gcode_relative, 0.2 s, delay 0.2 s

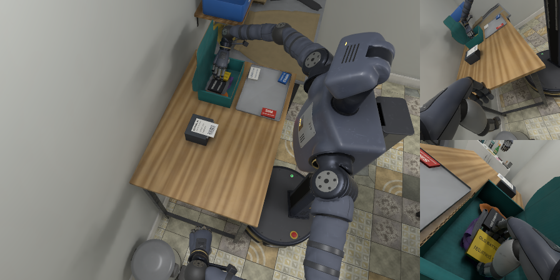R 439 -529 32, 3 9 -100, 23 97 9, 56, tips 15 10 125, 21 80 125, 4 80 125, -13 80 122, -27 76 109. L 427 383 165, 1 0 -100, -3 100 0, 38, tips 15 -20 125, 21 -73 125, 4 -73 126, -13 -73 121, -28 -76 109. Base. Camera 386 500 1217, 6 -46 -89, -99 -11 -1

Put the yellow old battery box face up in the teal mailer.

T1 G91 G1 X0.0 Y0.0 Z0.0 A0.0 B0.0 C0.0 S63.8
T1 M100 (thumb) -0.2 -2.9 0.0
T1 M100 (index) 0.0 3.5 0.1
T1 M100 (middle) 0.4 2.6 0.0
T1 M100 (ring) 0.0 3.3 0.0
T1 M100 (little) 0.0 3.4 0.0
T2 G91 G1 X0.0 Y0.0 Z0.0 A0.0 B0.0 C0.0 S38.2
